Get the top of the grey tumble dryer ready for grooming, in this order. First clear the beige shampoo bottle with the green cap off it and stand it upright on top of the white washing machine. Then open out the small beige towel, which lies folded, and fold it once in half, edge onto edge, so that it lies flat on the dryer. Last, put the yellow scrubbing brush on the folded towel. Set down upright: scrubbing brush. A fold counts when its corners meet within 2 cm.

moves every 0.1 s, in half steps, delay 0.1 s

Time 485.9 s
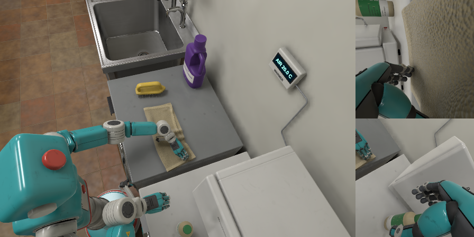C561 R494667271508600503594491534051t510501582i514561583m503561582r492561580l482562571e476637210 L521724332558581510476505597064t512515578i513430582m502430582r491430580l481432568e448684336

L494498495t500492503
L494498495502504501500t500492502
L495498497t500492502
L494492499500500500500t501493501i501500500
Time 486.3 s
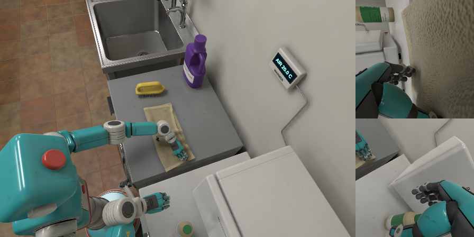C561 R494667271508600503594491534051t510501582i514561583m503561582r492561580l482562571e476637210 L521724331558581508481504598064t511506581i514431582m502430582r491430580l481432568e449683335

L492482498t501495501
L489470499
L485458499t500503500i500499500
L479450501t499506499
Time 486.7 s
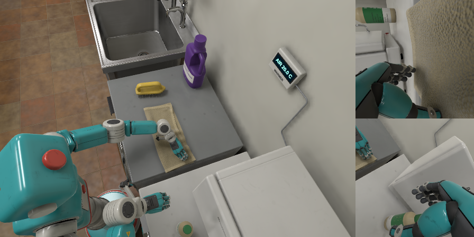C561 R495667271508600503594491534051t510501582i514561583m503561582r492561580l482562571e476637210 L520721331558581508481504598061t511501582i514431582m502430582r491430580l481432568e447683337

L477450502
L479458503
L484470501t499502500e491488518
L491484500
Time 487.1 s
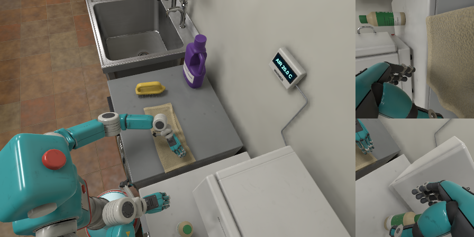C561 R494667271508600503594491534051t510501582i514561583m503561582r492561580l482562571e476637210 L517711332558581508481504598064t510507581i514430582m502430582r491430580l481432568e442682344

L494494499
hold
hold
L491496509497490501500t500493501i499504501m500506500r500505500l501503502
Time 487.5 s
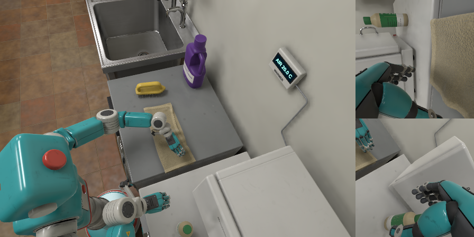C561 R494667271508600503594491534051t510501582i514561583m503561582r492561580l482562571e476637210 L516709332558581508481504598064t510508581i514430582m502430582r491430580l481432568e441681346

L486492520495480502500i499505501
L482488527490472502500t500493500i500506500m500506500r500505500
L479486532489466504500t500496500i500504500m500505500r500505500l500503501
L479486534488462505500t500499500m500501500l500504502
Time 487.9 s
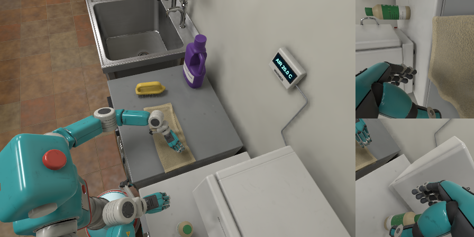C561 R494667271508600503594491534051t510501582i514561583m503561582r492561580l482562571e476637210 L514708335556582512469508595055t510501582i514436583m502436582r491435580l482434569e438681349

L479486534488462505500t500492500i500503500m500503500l500503501
L479484534489464504500t500499500i500501500m500501500
L479484534489464504500t500501500i500501500
L479486534487464503500
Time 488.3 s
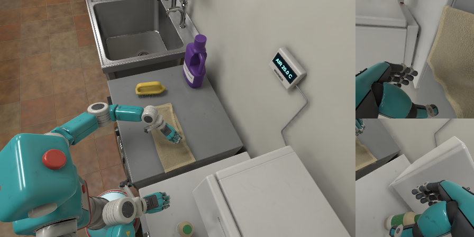C561 R494667271508600503594491534051t510501582i514561583m503561582r492561580l482562571e476637210 L510705343549585519444514582047t510496582i514439583m502439582r491439580l482439571e431680353

L480486535487462503500
L480486535489462504500
L479486534488464505500
L479486534488464505500
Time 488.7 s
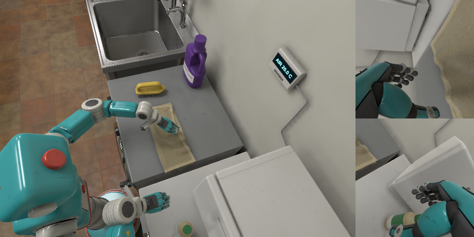C561 R494667271508600503594491534051t510501582i514561583m503561582r492561580l482562571e476637210 L506703351541588524424518562050t510499582i514439583m502439582r491439580l482440572e426678356

L480486535489462504500
L480486535489462504500
L480488535489464504500
L480488535489464504500
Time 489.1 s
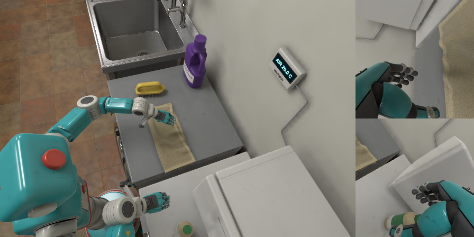C561 R494667271508600503594491534051t510501582i514561583m503561582r492561580l482562571e476637210 L501700360530592526408520534050t510499582i514439583m502439582r491439580l482440572e421676359

L480488535489464504500
L479490537488462505500
L479490537487462503500
L480490535488464501500
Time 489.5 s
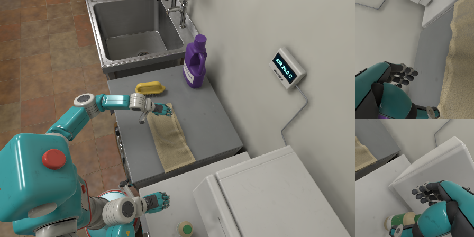C561 R494667271508600503594491534051t510501582i514561583m503561582r492561580l482562571e476637210 L497698367521594526402519510050t510499582i514439583m502439582r491439580l482440572e420675359

L479492534491464500500
L479492534493464496500
L481492533495464493500e489492504
L481494533496464489500
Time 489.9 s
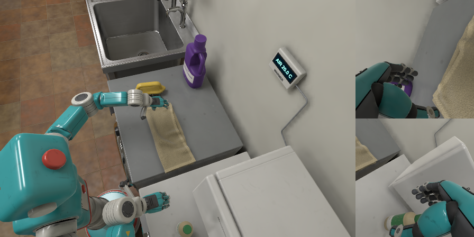C561 R494667271508600503594491534051t510501582i514561583m503561582r492561580l482562571e476637210 L493696376515596523404520479050t510499582i514439583m502439582r491439580l482440572e417674360

L481494533495462488500
L479494534495462488500
L479494532496464489500
L481496533496464489500
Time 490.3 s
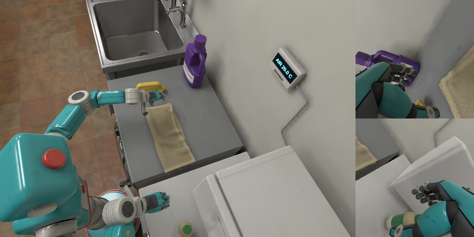C561 R494667271508600503594491534051t510501582i514561583m503561582r492561580l482562571e476637210 L490695383516596523414525456050t510499582i514439583m502439582r491439580l482440572e415673361

L481498533495462488500
L481498533495462488500
L480496535496464489500
L480496535496464489500
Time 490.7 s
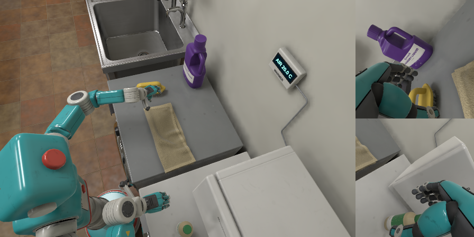C561 R494667271508600503594491534051t510501582i514561583m503561582r492561580l482562571e476637210 L486695390518595524431530434050t510499582i514439583m502439582r491439580l482440572e414674361

L479498532496464491500
L479498532496464491500
L481498533496464489500
L481498533495462488500
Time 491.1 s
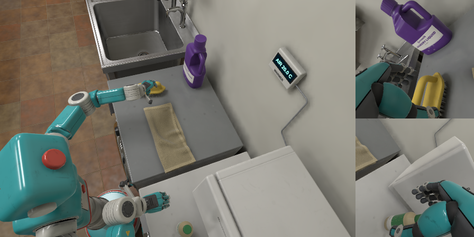C561 R494667271508600503594491534051t510501582i514561583m503561582r492561580l482562571e476637210 L482695399518595526457531415050t510499582i514439583m502439582r491439580l482440572e416675360

L481498533495462488500
L481496533496464489500
L479496532496464489500
L480498530496464489500
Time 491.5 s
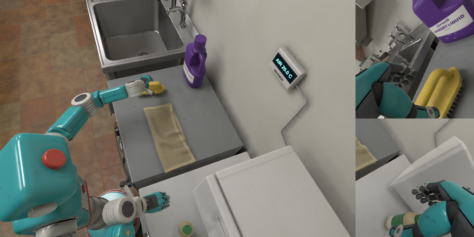C561 R494667271508600503594491534051t510501582i514561583m503561582r492561580l482562571e476637210 L478695407518594527484530406050t510499582i514439583m502439582r491439580l482440572e419675359

L483498530496466489500
L485498526496470491500
L486498520496476494500
L491498509
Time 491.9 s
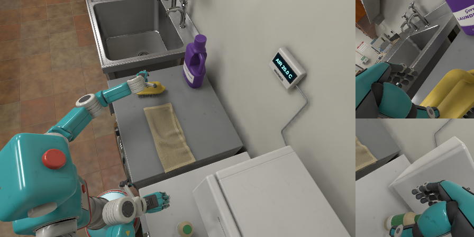C561 R494667271508600503594491534051t510501582i514561583m503561582r492561580l482562571e476637210 L475695414518594528509527404050t510499582i514439583m502439582r491439580l482440572e424675358

L496496500501496498500
hold
L497498496
L497500496
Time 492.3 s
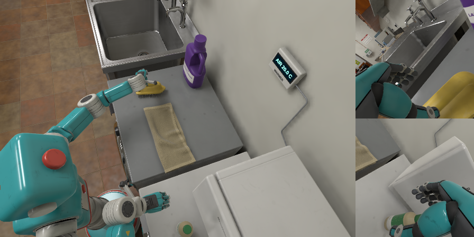C561 R494667271508600503594491534051t510501582i514561583m503561582r492561580l482562571e476637210 L475694415518594529513527405050t510499582i514439583m502439582r491439580l482440572e425674358

L500512500
L501524503
L503536504
L504544504
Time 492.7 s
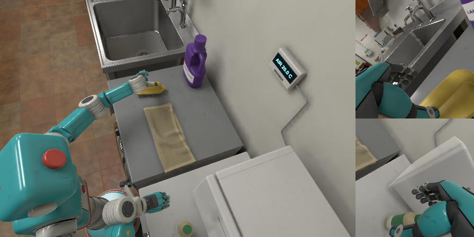C561 R494667271508600503594491534051t510501582i514561583m503561582r492561580l482562571e476637210 L475698416518594529512527405050t510499582i514439583m502439582r491439580l482440572e425675358

L504548504
L504544506
L502534505
L501524503
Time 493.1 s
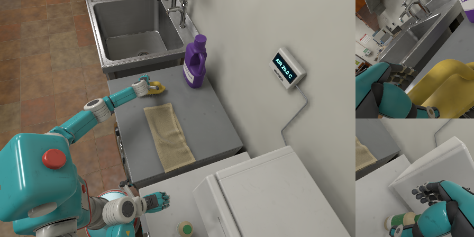C561 R494667271508600503594491534051t510501582i514561583m503561582r492561580l482562571e476637210 L477709418518594529512527405050t510499582i514439583m502439582r491439580l482440572e432677354

hold
L496502494
hold
hold
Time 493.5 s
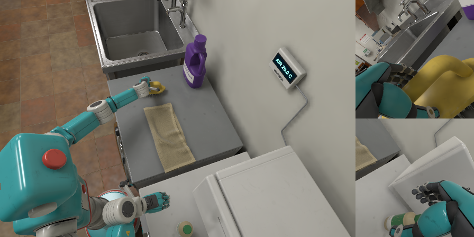C561 R494667271508600503594491534051t510501582i514561583m503561582r492561580l482562571e476637210 L477711418518594529512527405050t510499582i514439583m502439582r491439580l482440572e433677354

L496496496
hold
Lt500489500i500511500m500512500r500512500l499511500
hold
Lt500489500i500510500m500512500r500512500l500511500
Lt500490500i500512500m500512500r500511500l500508500
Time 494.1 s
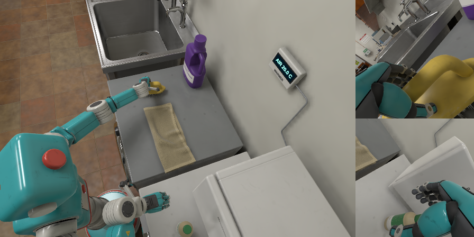C561 R494667271508600503594491534051t510501582i514561583m503561582r492561580l482562571e476637210 L477711418518594529512527405031t510490582i514449583m502449583r491449580l482451572e433677354

Lt500490500i500506500m500505500r500505500l500505500
Lt500496500i500507500m500505500r500505500l500504500
Lt500496500m500503500
Lt501493497i500506498m500502499r500507500l500506500
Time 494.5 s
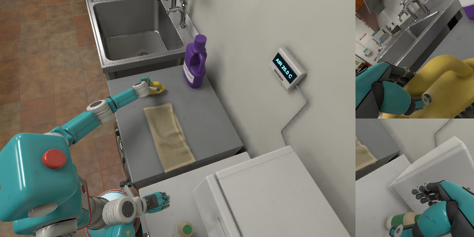C561 R494667271508600503594491534051t510501582i514561583m503561582r492561580l482562571e476637210 L477711418518594529512527405016t510482583i514456583m502457583r491457580l481456572e433677354

Lt502484494i500509496m500503498
Lt502481492i500511496m500504498l501503499
Li499511496l501503499
Lt500487495i499512496l502503499
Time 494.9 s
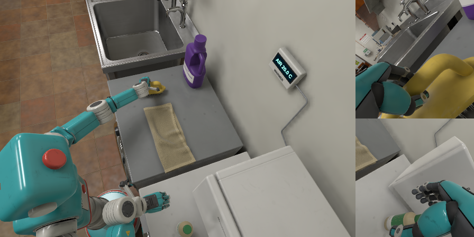C561 R494667271508600503594491534051t510501582i514561583m503561582r492561580l482562571e476637210 L477711418518594529512527405005t511476580i514459582m502462581r491463580l481460572e433677354

Lt500490497i499512496m500501500r500501500
hold
Lt500489496
hold
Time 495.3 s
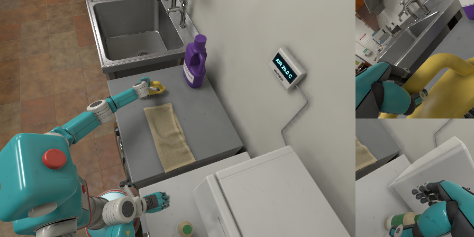C561 R494667271508600503594491534051t510501582i514561583m503561582r492561580l482562571e476637210 L477711418518594529512527405004t511476580i513460582m502463581r491464580l482461572e433677354

Lt500489496i500510496l501501500
hold
Lt499490497
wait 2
Lt501488496i501510497m500501500r500501500l501502499
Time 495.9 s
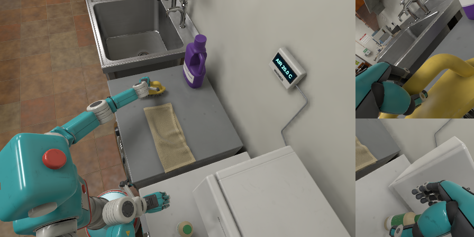C561 R494667271508600503594491534051t510501582i514561583m503561582r492561580l482562571e476637210 L477711418518594529512527405004t509476581i513461582m502463581r491464580l482461572e433677354

L496486496t501489496
L496468494i500509497
L496454494t500491497i499508498
L496450494t500493498i499507498m500499500l500501500
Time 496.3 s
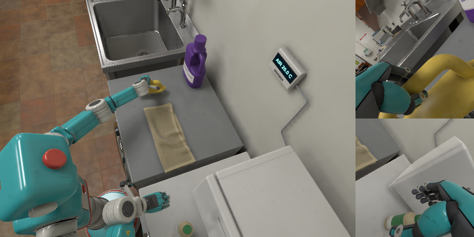C561 R494667271508600503594491534051t510501582i514561583m503561582r492561580l482562571e476637210 L477707418518594529512527405004t510476581i514461582m502464581r491465580l482461572e432676354

L496458496t500495499m500498501
Lt500496499i500506498
Lt500497500i500505499l500501500
Li500504499
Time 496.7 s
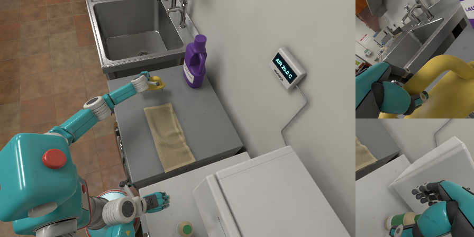C561 R494667271508600503594491534051t510501582i514561583m503561582r492561580l482562571e476637210 L477701418518594529512527405007t509478581i514461582m502462582r491465580l482461572e431675356

L496496494m500499500l499501500
Lt501496499i500503499
Lt501497499i500502499
L500498491500504500500t501499500i500502500m500499501l500501500
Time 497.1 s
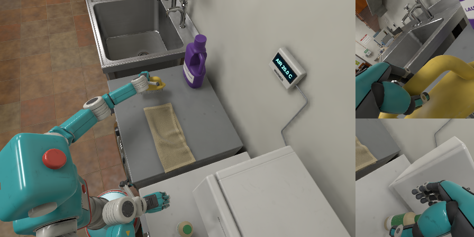C561 R494667271508600503594491534051t510501582i514561583m503561582r492561580l482562571e476637210 L477701418518594529512527405009t510479582i514460583m502462582r491465580l481461572e430675356

L504496479501512498500t500498500
L510496467503522499500t501492498i500505499m500501500l501501500
L512496457503530499500t500493498m500501500e464510509
L514496453504534497500t500495499i500504499e466508510
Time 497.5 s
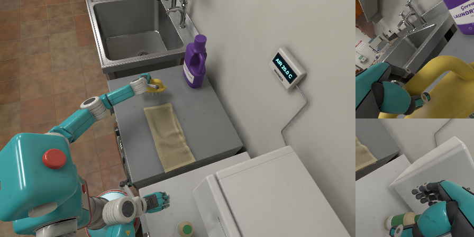C561 R494667271508600503594491534051t510501582i514561583m503561582r492561580l482562571e476637210 L480701413523593528499529404008t510479582i514460583m502462582r491465580l482461572e424677357

L516496454504534497500t500498500i499503499m500499500e470506507
Re499496502 L516496454504534497500t500499500i499502499e478504505
L517496453503534499500t500499499e480502504
L516496454503534499500m500499500e483500503
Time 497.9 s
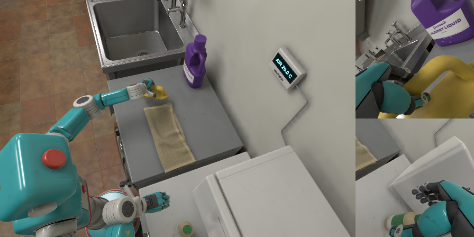C561 R494667271508600503594492534051t510501582i514561583m503561582r492561580l482562571e476637210 L483700405530592524478531407010t510480582i514460583m502461582r491465580l482461572e419678359

L516496454504534497500
L516496454504534497500t500492498i500503499m500501500
L516496454504534497500t501486496i500507498m500503499l500501500
L518496455504534497500t502481492i500510496m501505498
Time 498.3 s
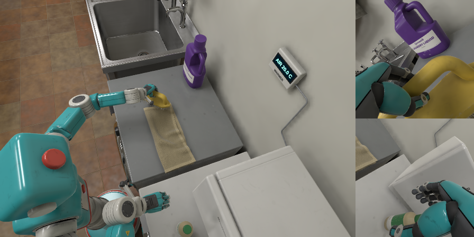C561 R494667271508600503594491534051t510501582i514561583m503561582r492561580l482562571e476637210 L487700395536592518456534417008t510479581i514461582m502461582r491465580l482462572e414678359

L518496455504534497500t502484494i500511496l500502499
L515496456504532497500t501489496i499510496m500502499l501503499
L515496456503532499500t500491497
L518496455503534499500t500492498i499508498m500499501
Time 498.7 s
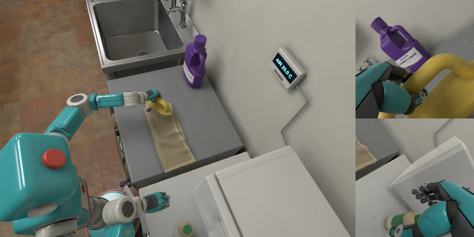C561 R494667271508600503594491534051t510501582i514561583m503561582r492561580l482562571e476637210 L491700386541590511438537430002t511475580i514461582m503465580r491465580l482462572e412677360

L518494455504534497500t499494498i500507498m500498501
L518496455504534497500t499495499i500506499l501501500
L517496457504534497500t499497500i500505499m500498501l501500500
L515496456504534497500t499498500i500504499m500498501
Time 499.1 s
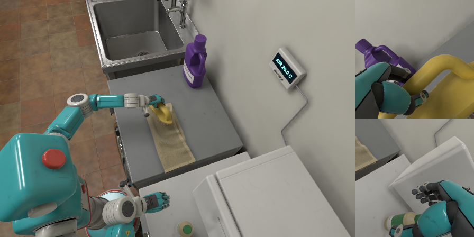C561 R494667271508600503594491534051t510501582i514561583m503561582r492561580l482562571e476637210 L496699376544590501422539452006t510478581i514461583m503463581r491465580l482463572e413677360

L516496454504534497500t500498500i500503499
L517498457503534499500t500498499i500502499m500498500
L515502461503534499500t500499500i500501500l499500500
L513510460503526499500m500499500
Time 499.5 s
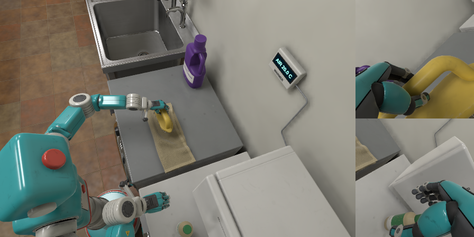C561 R494667271508600503594491534051t510501582i514561583m503561582r492561580l482562571e476637210 L500699367544589492413541473009t510480582i514461583m503461582r491465580l482462572e415677360

L515522456503514499500t501495499i500502499
L514528458t501492498i500504499m500501500
L508528466t501495499i500503499
L504522479t500496499l501501500
